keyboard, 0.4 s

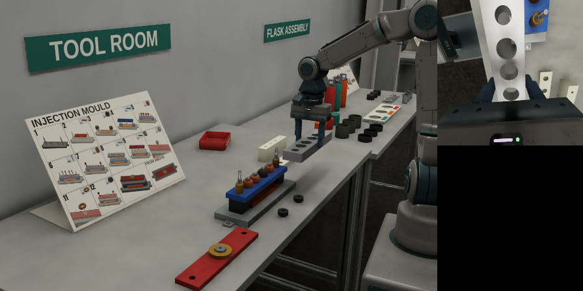R 273 439 1328, 0 100 -1, -85 1 53, 58. Base. Camera 566, 0 32 95, 100 0 0

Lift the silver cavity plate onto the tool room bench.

> d33 f57 w59 x10
